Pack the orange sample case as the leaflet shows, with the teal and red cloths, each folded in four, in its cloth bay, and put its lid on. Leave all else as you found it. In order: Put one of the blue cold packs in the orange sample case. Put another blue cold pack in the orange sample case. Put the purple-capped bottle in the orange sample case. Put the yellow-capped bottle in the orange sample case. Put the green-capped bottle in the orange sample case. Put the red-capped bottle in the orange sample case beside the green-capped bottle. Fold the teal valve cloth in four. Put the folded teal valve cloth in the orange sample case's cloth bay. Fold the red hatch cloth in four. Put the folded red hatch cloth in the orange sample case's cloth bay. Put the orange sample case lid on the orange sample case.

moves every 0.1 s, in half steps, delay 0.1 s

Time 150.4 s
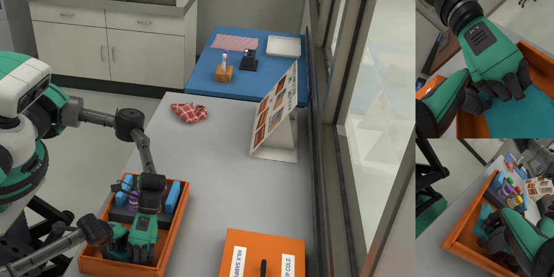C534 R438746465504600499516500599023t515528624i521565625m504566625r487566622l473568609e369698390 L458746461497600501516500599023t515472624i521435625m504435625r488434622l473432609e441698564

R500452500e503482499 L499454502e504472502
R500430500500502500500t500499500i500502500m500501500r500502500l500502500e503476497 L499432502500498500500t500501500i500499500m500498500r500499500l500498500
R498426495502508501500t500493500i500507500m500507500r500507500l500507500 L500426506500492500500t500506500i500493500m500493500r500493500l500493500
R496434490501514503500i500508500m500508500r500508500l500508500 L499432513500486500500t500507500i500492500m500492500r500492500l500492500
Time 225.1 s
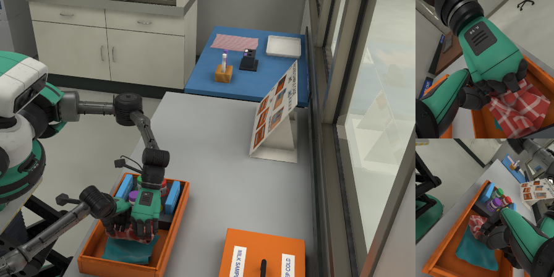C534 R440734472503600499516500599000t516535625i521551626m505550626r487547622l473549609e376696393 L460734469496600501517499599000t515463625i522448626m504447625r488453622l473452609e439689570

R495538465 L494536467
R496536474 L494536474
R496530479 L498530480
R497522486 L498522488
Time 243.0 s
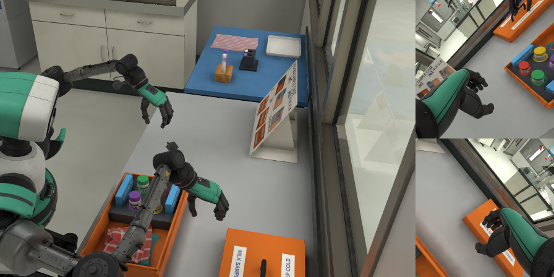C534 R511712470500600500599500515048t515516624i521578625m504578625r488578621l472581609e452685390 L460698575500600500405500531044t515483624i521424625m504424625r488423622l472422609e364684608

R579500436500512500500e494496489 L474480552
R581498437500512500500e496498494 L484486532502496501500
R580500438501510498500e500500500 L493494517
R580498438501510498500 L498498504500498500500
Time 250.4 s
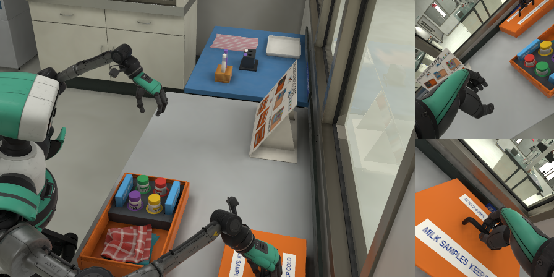C534 R543730437500600500600500498008t516541623i520564625m504562625r487560621l472561609e450692387 L456696583499600497404499527044t515483624i521424625m504424625r488423622l472422609e360685608

R485402509 L514520523475504507500
R483390510e507458509 L517522527470506509500
R479392515e506454511 L517526527467506512500
R466412523e500464504 L519526527467506512500
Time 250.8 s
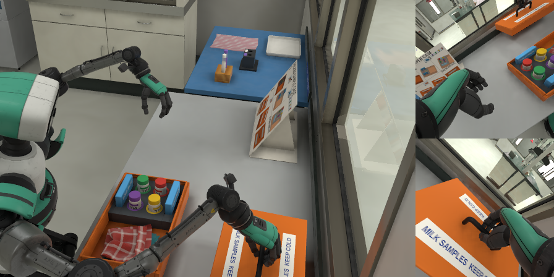C534 R540708439500600500600500497008t516541623i520565625m504562625r487560621l472561609e451683388 L460700588490597476405498531044t515483624i521424625m504424625r488423622l472422609e364684608

R449436533t501524489r501497499e498476499 L519528527467506512500
R428464546e493488491 L519526527467506510500
R415484557e493494491 L519526527467504510500
R406496562e496498494 L519528527467504512500
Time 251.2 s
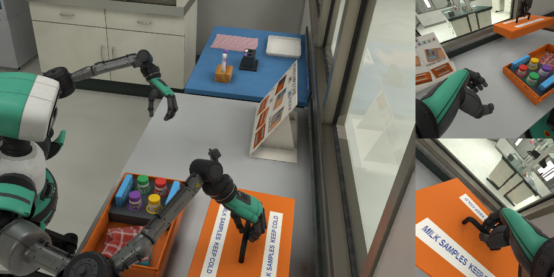C534 R529699447500600500600500497008t516541623i520565625m504562625r488560621l472561609e450680387 L463705592482588456407499535044t515483624i521424625m504424625r488423622l472422609e369684609

R405498564e500498500 L519528527467506512500
R406498562e504496506 L521532528472506510500
R406498562e507492514 L522532529480504507500
R405498564 L518528525488502503500
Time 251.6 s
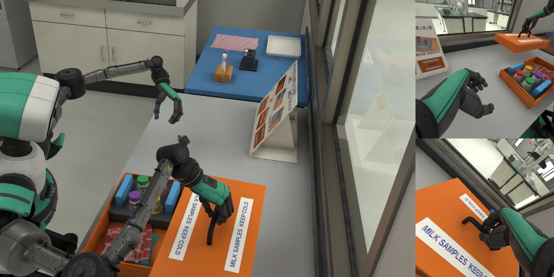C534 R509699460501600500600499497008t516541623i520565625m504562625r488560621l472561609e449680387 L468711597473574439408499539044t515483624i521424625m504424625r488423622l472422609e380684608

R405496566 L513520516493500501500
R404498563e517486536 L505510509
R405498564e513464536
R405498564e507438540
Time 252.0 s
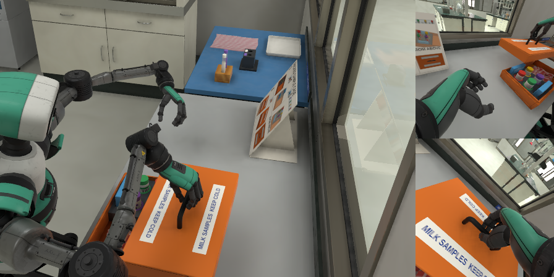C534 R487700476500600501600500498008t516541623i520565625m504562625r488560621l472561609e453675394 L470715600472571435408500540044t515483624i521424625m504424625r488423622l472422609e388684606

R404496563e502422546
R404496563e495418552
R408498563e490418559 Le500492500
R418512556e494440560
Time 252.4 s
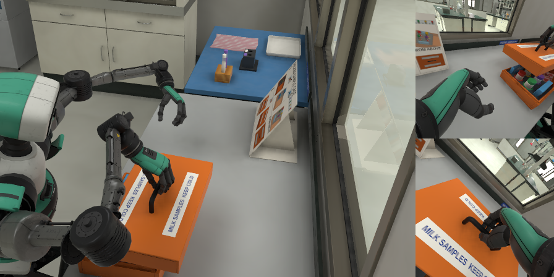C534 R469700487500600500600500497008t516541623i520565625m504562625r488560621l472561609e453663401 L470715600472571435408500540044t515483624i521424625m504424625r488423622l472422609e387685607

R428518548e493452558
R449526533e495470543
R471522518
R488512508
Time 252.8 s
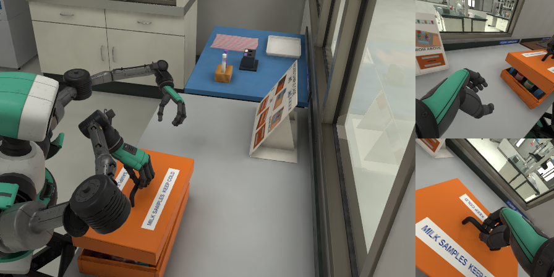C534 R455705497500600500600500498008t516541623i520565625m504562625r488560621l472561609e451652414 L470715600472571435408500540044t515483624i521424625m504424625r488423622l472422609e387683606

hold
Rt500523489m500492496r500497499
hold
hold
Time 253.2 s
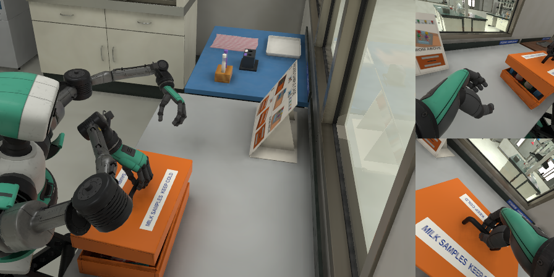C534 R455706497500600500600500498008t516541623i520565625m504562625r488560621l472561609e452652415 L470715600472571435408500540044t515483624i521424625m504424625r488423622l472422609e387683606

hold
hold
hold
L499498502
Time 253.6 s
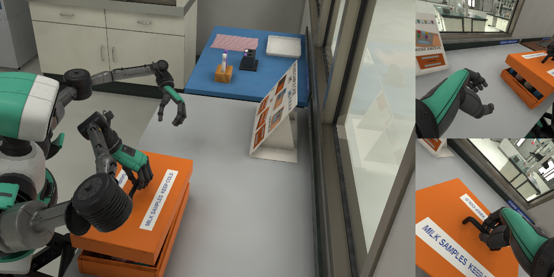C534 R455706497500600500600500498008t516541623i520565625m504562625r488560621l472561609e452652415 L470715600472571435408500540044t515483624i521424625m504424625r488423622l472422609e387683607

R498498499
L500500500
hold
R500496500
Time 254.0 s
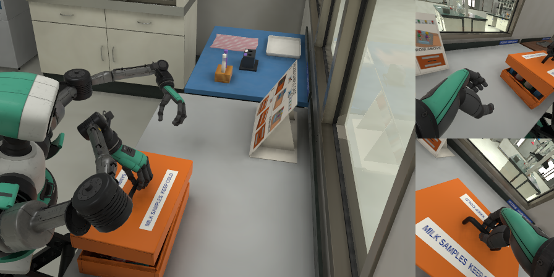C534 R455706497500600500600500498008t516541623i520565625m504562625r488560621l472561609e452652415 L470715601472571435408500540044t515483624i521424625m504424625r488423622l472422609e388683606

hold
R498498499498498499500
R498502499498496499500
R498504499496494498500
R498504499497494497500
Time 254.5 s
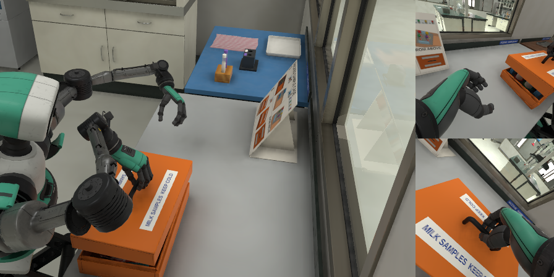C534 R455706497500600500600500499008t516541623i520565625m504562625r488560621l472561609e452653415 L470715601472571435408500540044t515483624i521424625m504424625r488423622l472422609e388683606

R498504499499494497500
R498500499498496499500
Rt499523489i501486495
hold
